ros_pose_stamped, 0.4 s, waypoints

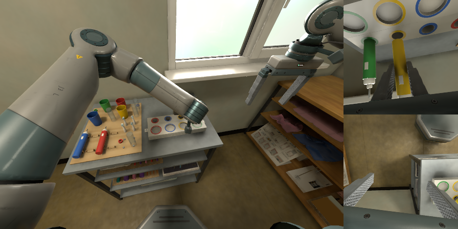R 498 -389 1038, 0 0 -100, 0 100 0, 128. L 631 -70 905, 81 7 -58, -8 100 0, 29. Base. Camera 137 -5 1323, 71 -1 -70, -2 -100 0
right_pose: {position: {x: 0.4978, y: -0.3886, z: 1.0382}, orientation: {x: -0.001, y: -1.000, z: 0.000, w: 0.001}}
right_gripper: {position: 0.1280}
left_pose: {position: {x: 0.6313, y: -0.0700, z: 0.9054}, orientation: {x: -0.035, y: 0.889, z: 0.021, w: 0.456}}
left_gripper: {position: 0.0287}
base: {forward: 0.0000, left: 0.0000, turn_left: 0.000}

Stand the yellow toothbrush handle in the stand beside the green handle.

right_pose: {position: {x: 0.4976, y: -0.3879, z: 1.0386}, orientation: {x: -0.001, y: -1.000, z: 0.000, w: 0.001}}
left_pose: {position: {x: 0.6312, y: -0.0696, z: 0.8996}, orientation: {x: -0.036, y: 0.886, z: 0.020, w: 0.462}}
left_gripper: {position: 0.0000}
base: {forward: -0.0001, left: 0.0000, turn_left: -0.001}
